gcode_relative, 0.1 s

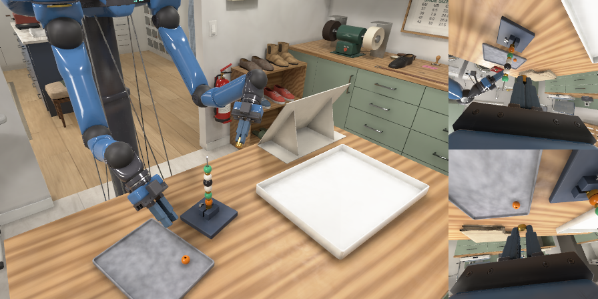R 669 -299 131, 66 15 -73, -22 98 0, 16. L 653 26 242, 27 -69 -67, 93 36 0, 5. Base. Camera 1186 -654 730, -57 64 -52, 75 66 0

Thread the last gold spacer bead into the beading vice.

T1 G91 G1 X-1.9 Y14.5 Z18.1 A0.0 B0.0 C0.0 S9.4
T2 G91 G1 X0.0 Y0.0 Z0.0 A0.0 B0.0 C0.0 S0.0
